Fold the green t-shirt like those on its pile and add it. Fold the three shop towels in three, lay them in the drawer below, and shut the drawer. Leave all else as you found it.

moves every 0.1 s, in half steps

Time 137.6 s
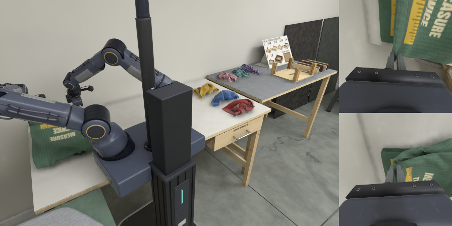C530 R361652524476590538548545424007e440560481 L311652493476590538548544424007e355575402

R479536537 L479536537502500501500e468556525
R478538538502500501500 L478536538e468562525
R479538540 L477538536500500503500e471560528
R479538540502500501500 L478536538502500504500e473562532
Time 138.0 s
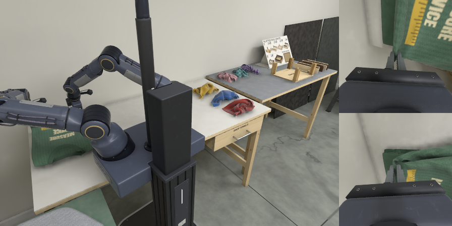C530 R355660532476589539548545425007e433569486 L306660501476589538548545425007e348587408

R478538541 L476536540
R478534538 L478534538
R478532538503500502500 L478534538502500501500
R479532537 L479532537503500502500
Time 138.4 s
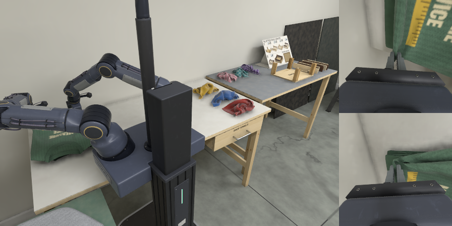C530 R349669541475588540548547425007e428579493 L300669510475589539548546425007e344597416

R480530535503500502500 L479528534503500502500
R481526534 L481524534503500502500
R483522532502500504500 L481522534503500502500e493558528
R485520529 L482518529503500502500e494576521
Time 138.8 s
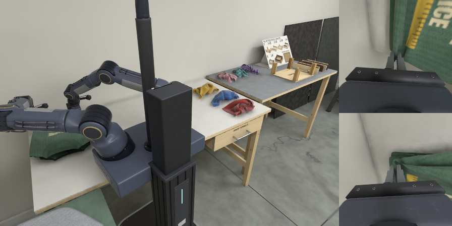C530 R344675548474588541547548426007e425588498 L295675517474588541547548426007e342606423

R486518527503500502500 L486518525503500502500
R487514523 L489512524
R492512519 L491510518e508604519
R497506510502500501500 L495508506502498501500e507596511
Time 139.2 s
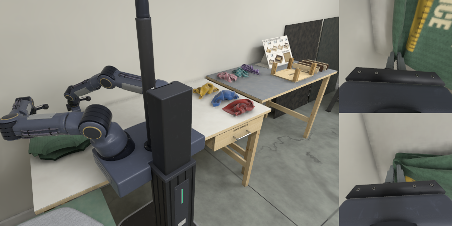C530 R341679554473587542547549427007e424596502 L292678523474587542546550426007e342622427

R500500503 L497506495e504536501
L501496498500500503500e500504503
hold
hold
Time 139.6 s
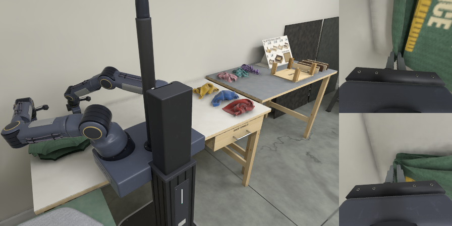C530 R341679554473587542547550427007e424596503 L292679522473587542546550427007e343627427

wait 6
R502498501500500500503 L502498501500500500503
R502496501500500500512 L502496501502500501512e499492502
R503496502 L502494501e498488499
R502496504502500501518 L499494502503500502519e498488499
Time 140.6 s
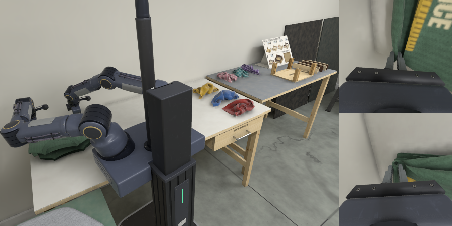C530 R340679554473587542547550427019e424597503 L291678522473586543546551427015e343625427

R500496503 L500494503503500502500e498492503
R500494503 L500492503503500502500e499492502
R499494507502500501500 L501490506505500504500e498490503
R498494509505500504504 L499490507505500504504e500494500
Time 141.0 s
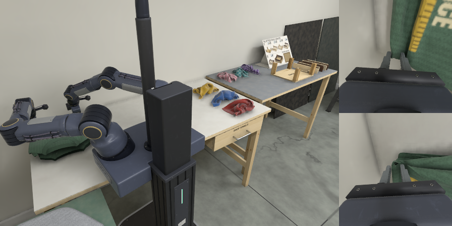C530 R340678555473586543546551427026e424597503 L290677523471584545545554429026e342622426

R497494510505500504500 L497490510505500504500e502498501
R494492511505500504500 L497490510506500505500
R497492510506500502500 L497488510508500503500
R499490507506500502505 L499486507506500502505e500496500
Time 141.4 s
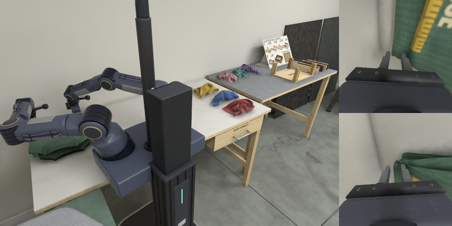C530 R338677558471584546545554429030e423598503 L289676526469582549544558431030e342622426

R502482501502500501500 L503478500e499480494
R508474496497500500503 L508470493499500502503e497470498
R513462493496500499500 L511462486497500500500e499470489
R517452491497500498503 L514452483498500499504e498470486
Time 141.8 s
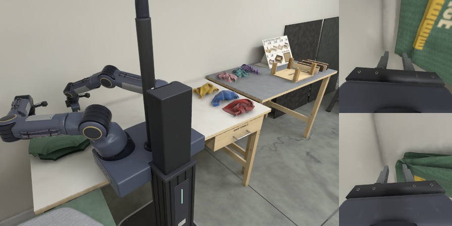C530 R339672558471584546545554429038e424593503 L290670525468581549543558431038e342616424

R519446489497500498500 L514448478498500499500
R521444489497500498504 L517444475497500498503
R524446488495500496500 L518446476
R525450487495498496500 L518450476497500498500
